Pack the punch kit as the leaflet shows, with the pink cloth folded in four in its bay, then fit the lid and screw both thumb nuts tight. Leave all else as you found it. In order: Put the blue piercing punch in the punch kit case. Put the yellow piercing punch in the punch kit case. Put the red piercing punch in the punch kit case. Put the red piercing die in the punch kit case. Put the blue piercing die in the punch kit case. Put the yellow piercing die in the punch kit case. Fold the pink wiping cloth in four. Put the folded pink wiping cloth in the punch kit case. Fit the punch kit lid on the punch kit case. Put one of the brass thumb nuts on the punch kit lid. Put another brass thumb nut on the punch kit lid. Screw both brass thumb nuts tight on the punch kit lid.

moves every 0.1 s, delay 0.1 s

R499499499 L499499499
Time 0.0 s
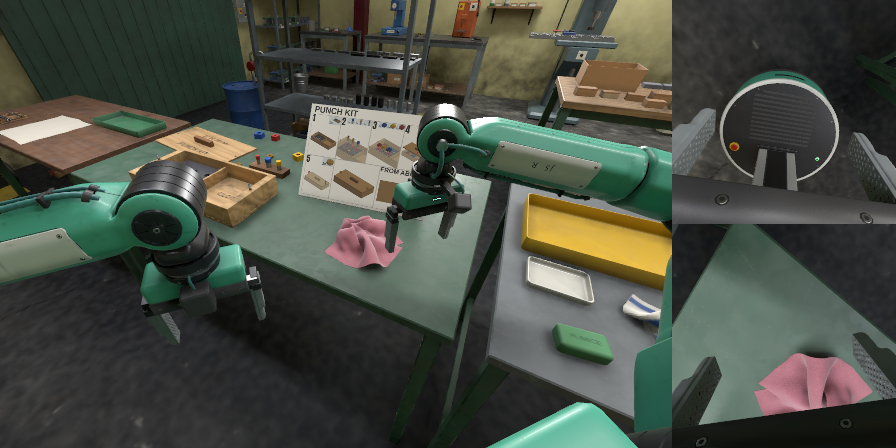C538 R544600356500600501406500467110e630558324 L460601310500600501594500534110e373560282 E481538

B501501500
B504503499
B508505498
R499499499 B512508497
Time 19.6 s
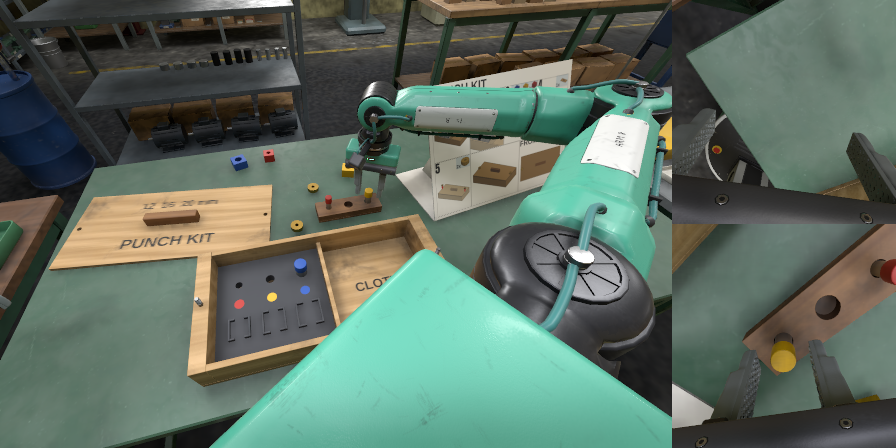C549 R524627379500600500404500528041e611563350 L386595278500600500539500592110e355558192 E456549

hold
hold
hold
R501498499500500500460
hold
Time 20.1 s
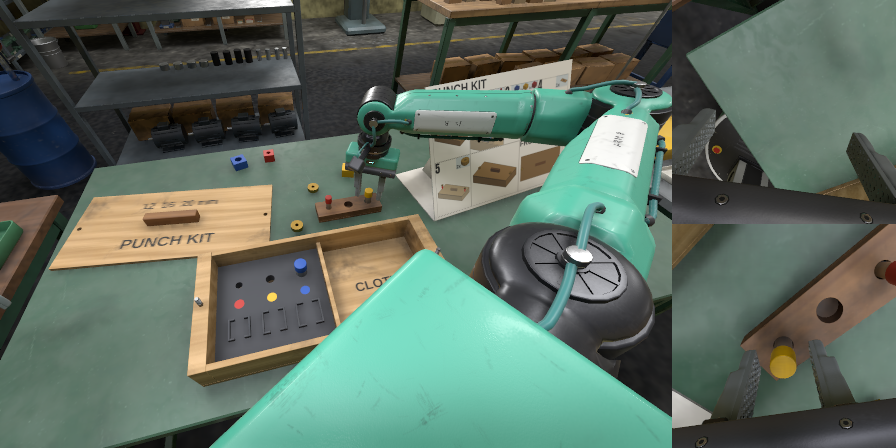C549 R524627379500600500404500528040e611563350 L386595278500600500539500592110e355558192 E456549

R500499499
hold
hold
hold
R500493499
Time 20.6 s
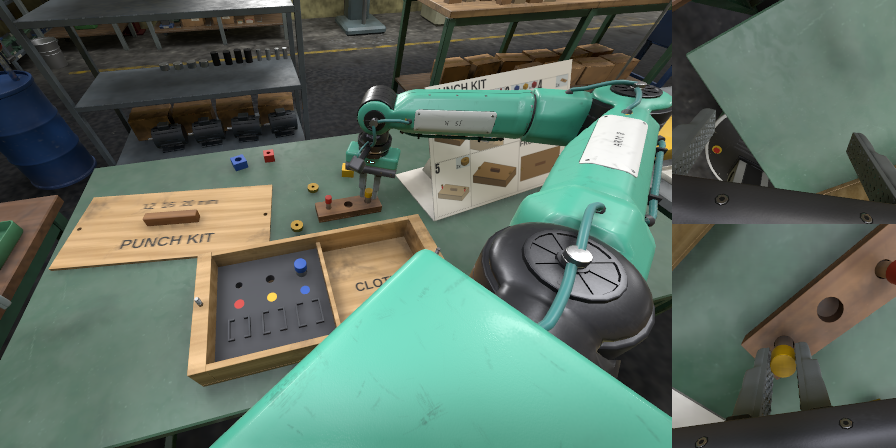C549 R524627379500600500404500528019e611563350 L386595278500600500539500592110e355558192 E456549

R499485498
R497475496
R493468491
R484469481 L500499498
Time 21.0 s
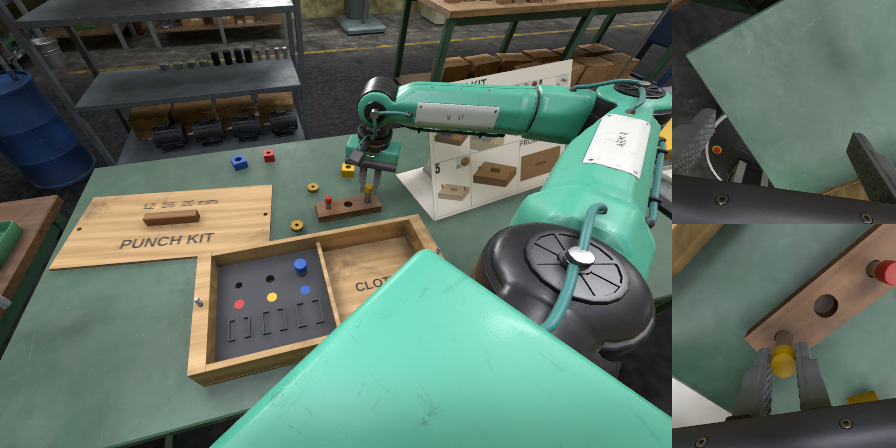C549 R523620378500600500404500528019e611562351 L386595278500600500539500592110e355558192 E456549

R474472471
R465479462
R460485456
R459490454
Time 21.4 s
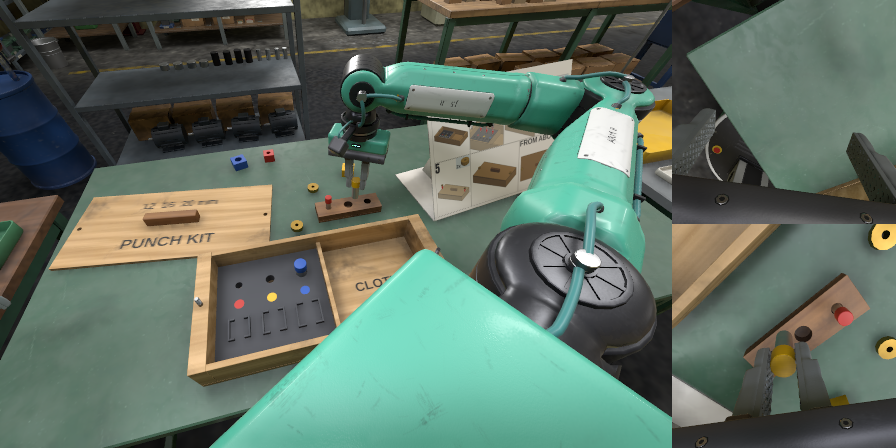C549 R512610367500600500404500528019e604562356 L386595278500600500539500592110e355558192 E456549

R458494453
R458497453e448482524 Le500502501
R458499453e442479522
R458498453e436487519
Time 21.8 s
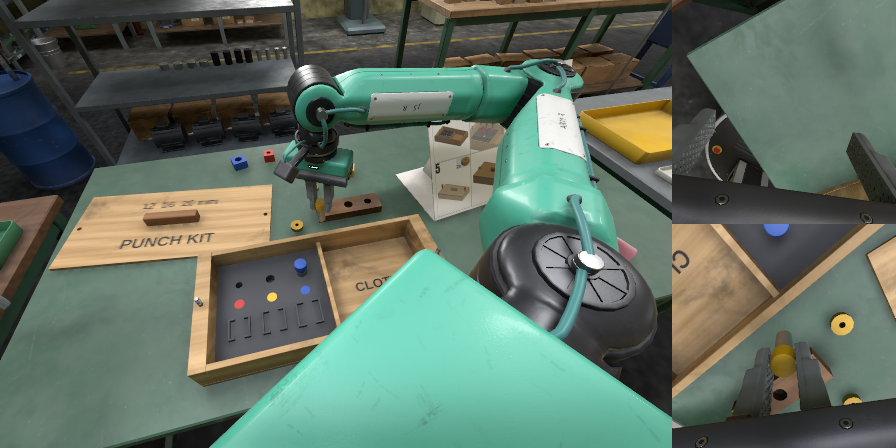C549 R492607345500600501404500528019e577556369 L386595278500600500539500592110e355558192 E456549

R458500453e433493516
R464504460
R472510468
R482517479
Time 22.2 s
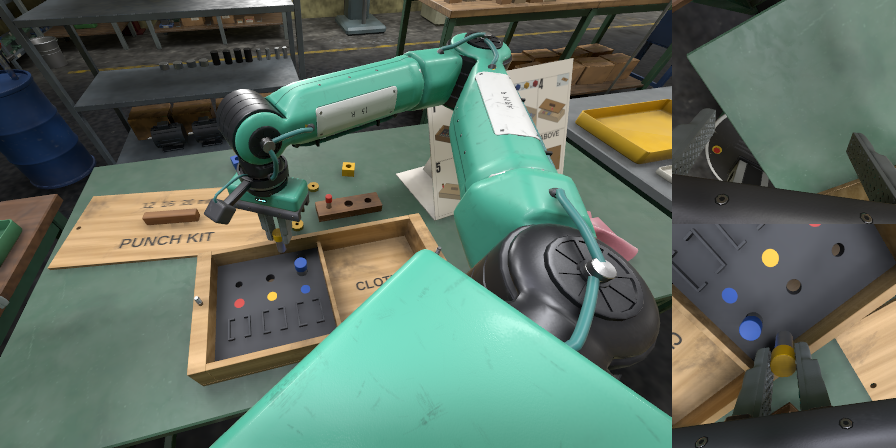C549 R475608326501600501404500528019e551554375 L386594278500600500539500592110e356558192 E456549

R492521490
R498519497
R500513499
R501506499
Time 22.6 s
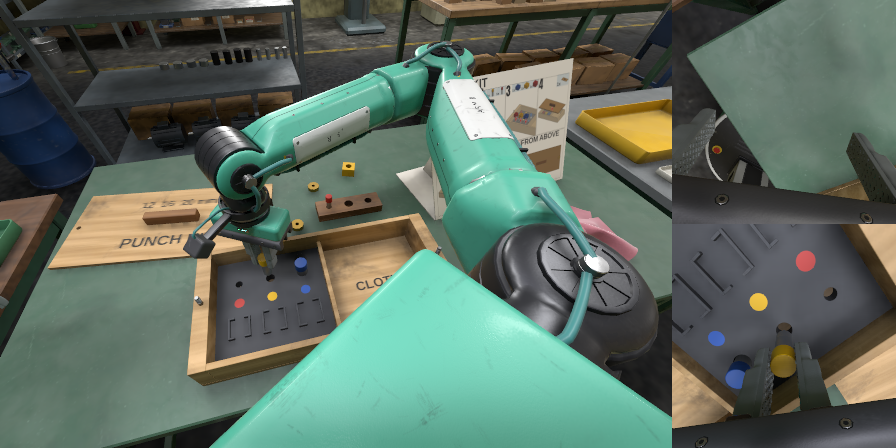C549 R471616322500600500404500528019e547558375 L386594278500600500539500592110e356558192 E456549

hold
hold
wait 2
R501499501
hold
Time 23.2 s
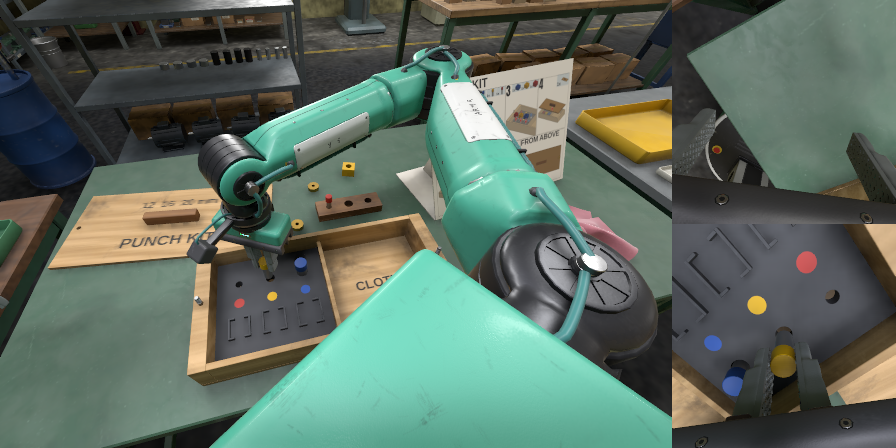C549 R471618322500600500404500528019e547559375 L386594278500600500539500592110e356558192 E456549

hold
hold
R501500499
R501502499
R501504499
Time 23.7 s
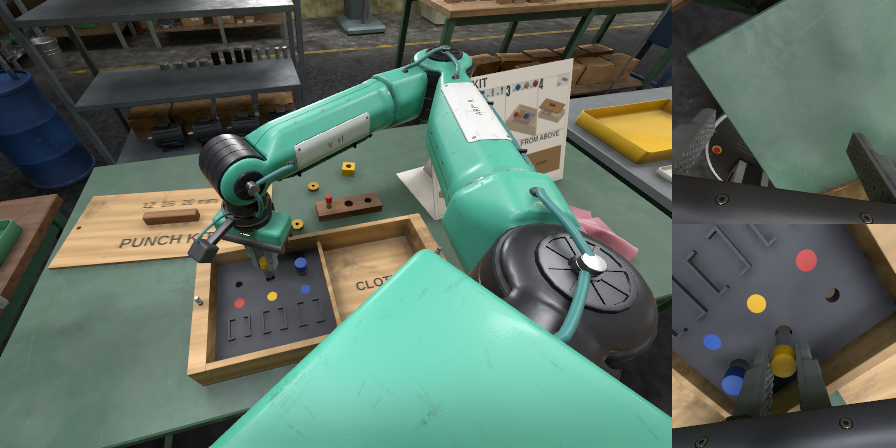C549 R471618323500600500404500528019e547559375 L386594278500600500539500592110e356558192 E456549

R501505499
R501505499
R501504499
R501504500
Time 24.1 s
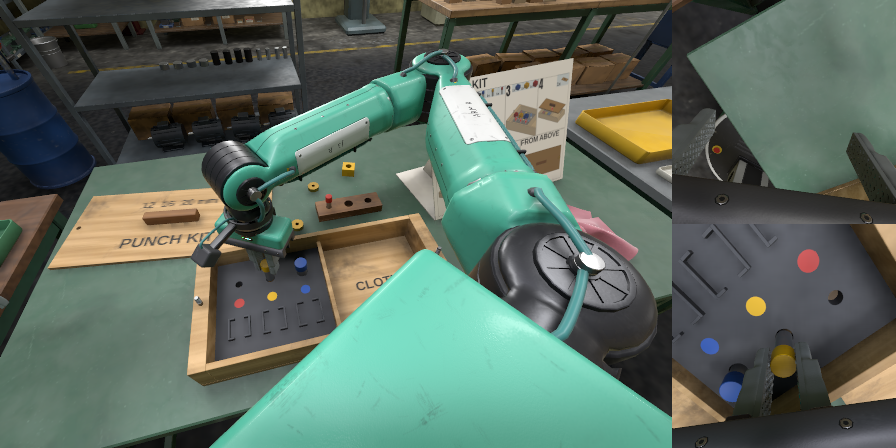C549 R472621323500600500404500528019e547560375 L386594278500600500539500592110e356558192 E456549

R500505500
R500505499
R501504499e499500500
R501504499
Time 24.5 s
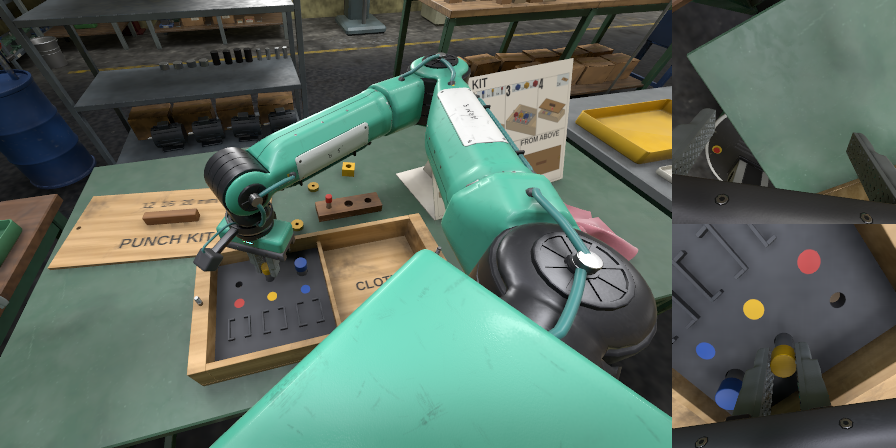C549 R472623323500600500404500528019e547561375 L386594278500600500539500592110e356558192 E456549

R501505499
R501505499
R500503500
R500502500
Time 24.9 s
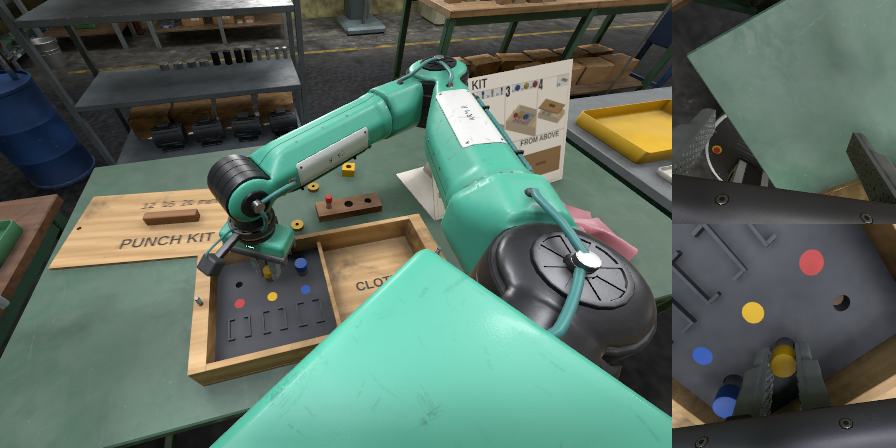C549 R472626323500600500404500528019e547562375 L386594278500600500539500592110e356558192 E456549

R501500499
R501499499
hold
hold
hold
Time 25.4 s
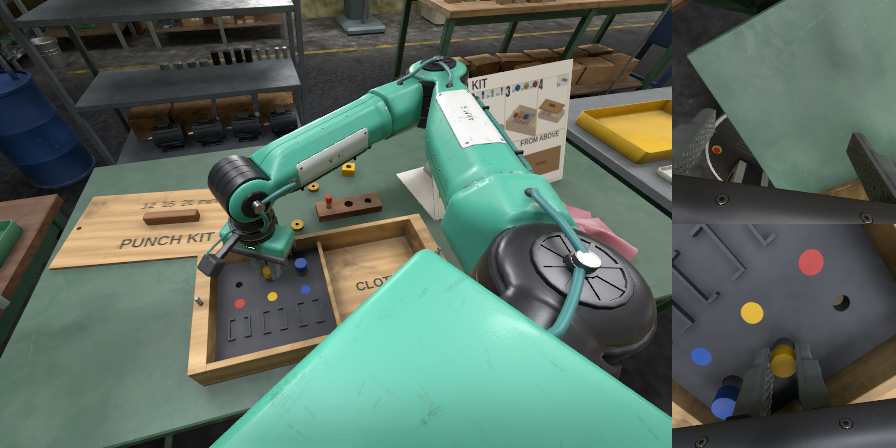C549 R472626323500600500404500528019e547563375 L386594278500600500539500592110e356558192 E456549

hold
R500499500
R500499500500500500510
hold
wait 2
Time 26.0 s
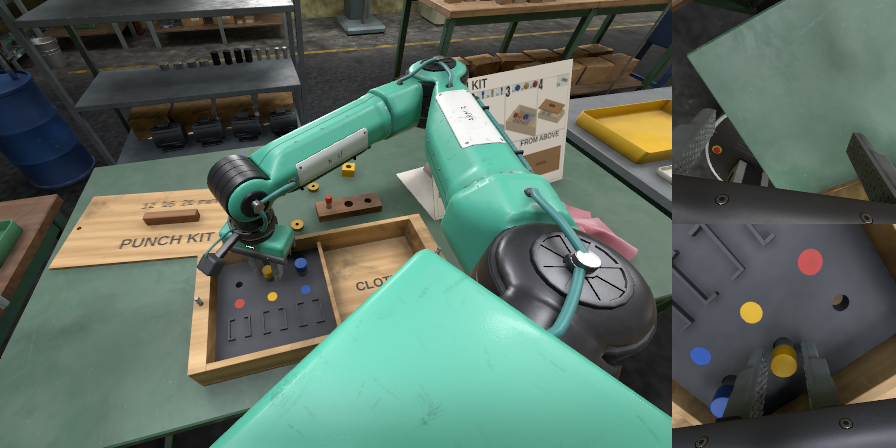C549 R471626323500600500404500528029e547563375 L386594278500600500539500592110e356558192 E456549

R501494499
R501487500
R504479505
R508476512500500500504
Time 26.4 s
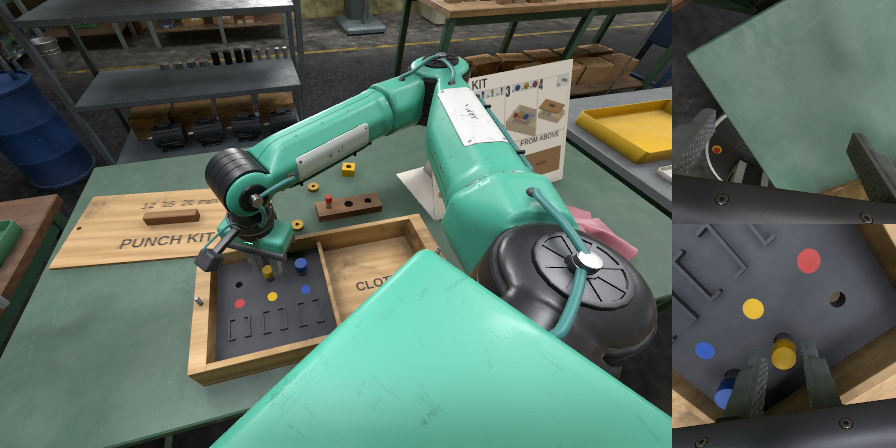C549 R472621324500600500404500528029e549560375 L386594278500600500539500592110e356558192 E456549

R515480525
R522488538
R528493548
R530497551500500500504e553500489
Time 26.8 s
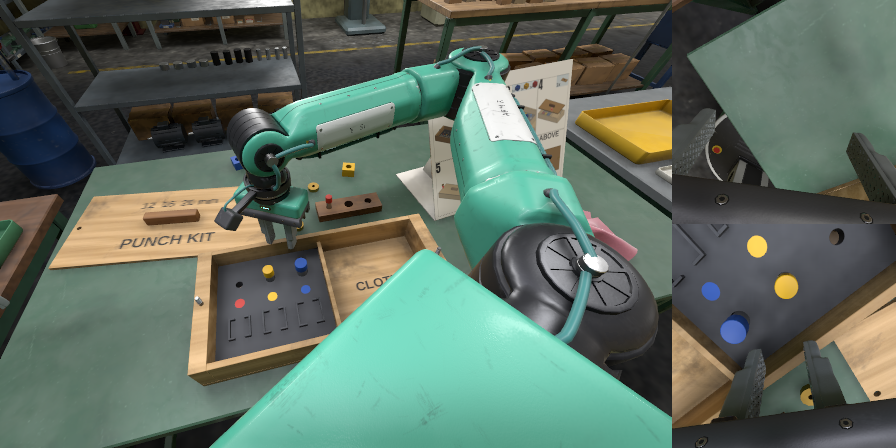C549 R481614339500600500404500528033e567559373 L386594278500600500539500592110e355558192 E456549

R531498553e547498486
R531499553
R529499550
R526498546
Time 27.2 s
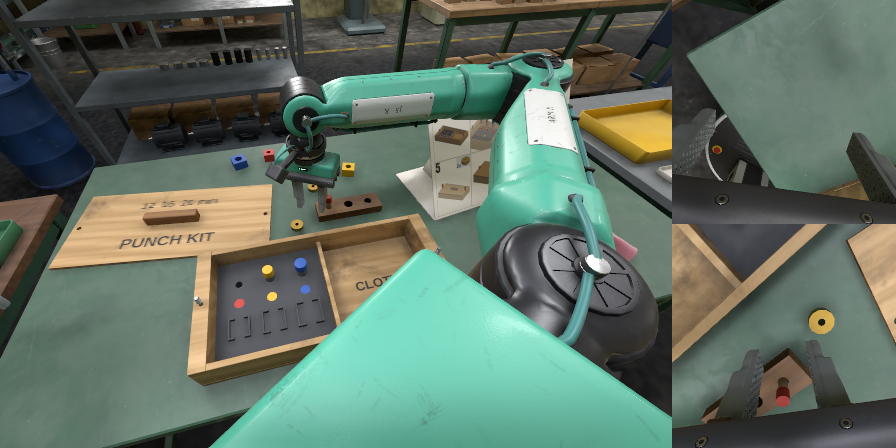C549 R494614362500600499404500528037e587559366 L386594278500600500539500592110e355558192 E456549

R519498534
R512498521
R506499509
hold
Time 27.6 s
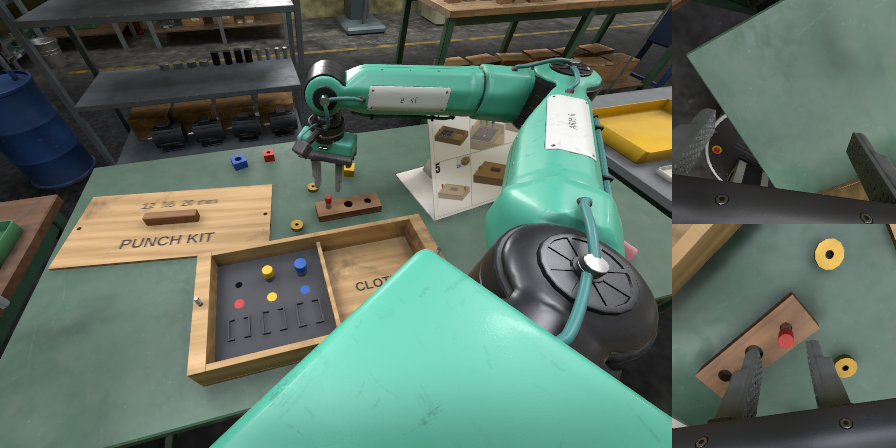C549 R500614373500600499404500528037e592560363 L386594278500600500539500592110e355558192 E456549

R500499499
hold
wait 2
R499499498
hold
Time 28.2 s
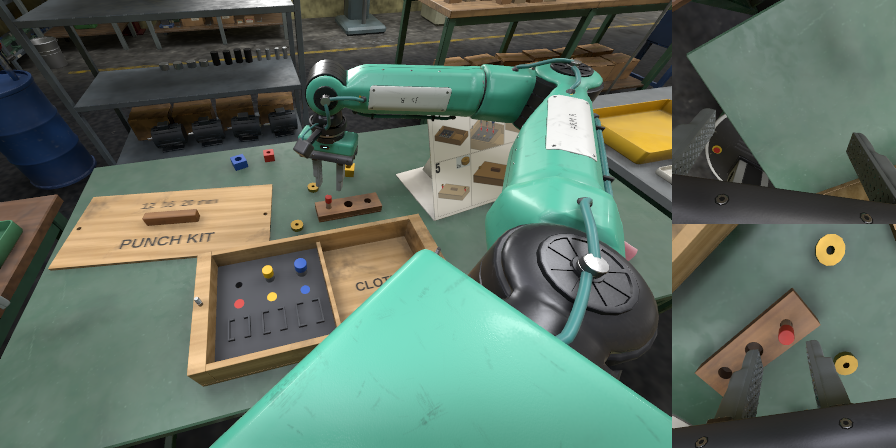C549 R500614373500600500404500528037e592560364 L386595278500600500539500592110e355558192 E456549

hold
hold
R500503499
R500507499
R500513500
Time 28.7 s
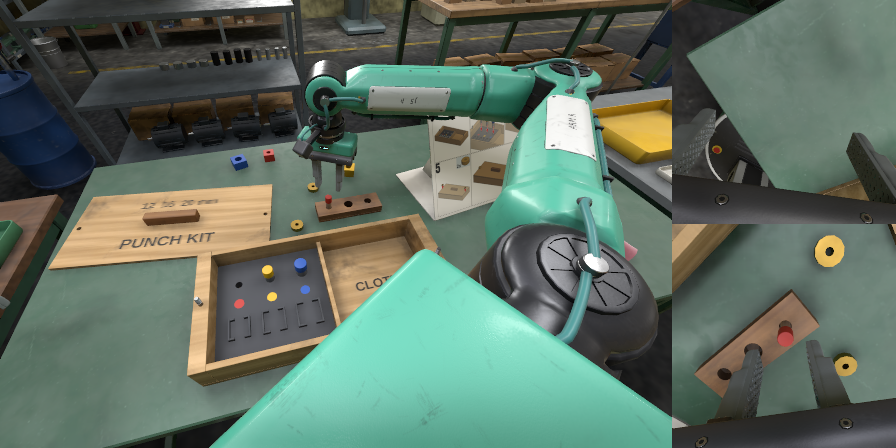C549 R500615373500600500404500528037e592560364 L386594278500600500539500592110e355558192 E456549

R499517500
R499519500
R500518499
R501514499
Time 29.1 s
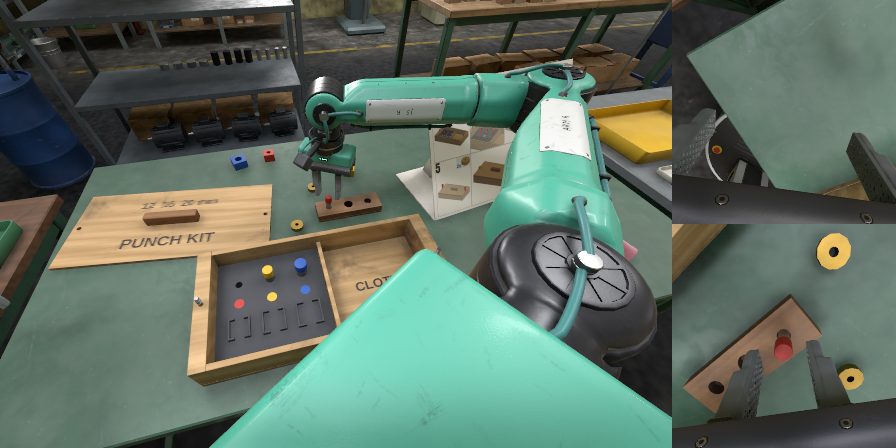C549 R499623373500600500404500528037e591562364 L386595278500600500539500592110e355558192 E456549

R501510499
hold
hold
hold
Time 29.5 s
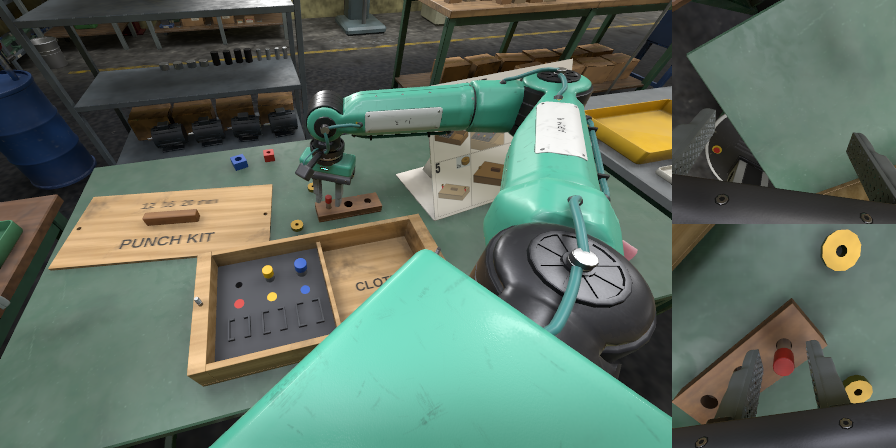C549 R499627373500600500404500528037e591563364 L386595278500600500539500592110e355558192 E456549

R500499499501500500463
hold
hold
hold
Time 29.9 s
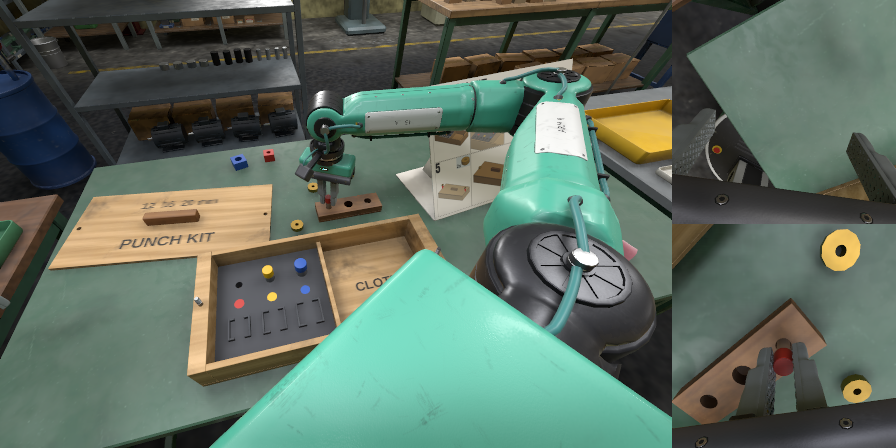C549 R499627373500600501404500528015e591563364 L386595278500600500539500592110e355558192 E456549

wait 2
R500492499
R500484498
R497475494e497491501 Le500501500
R493468489
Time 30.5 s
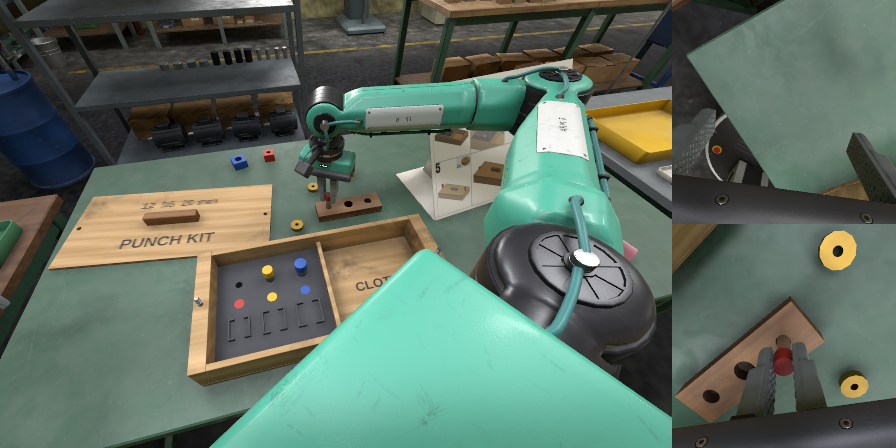C549 R499623373500600500404500528015e591561364 L386594278500600500539500592110e355558192 E456549

R483468477
R473473465
R466479456
R462485450499500500500e452489516
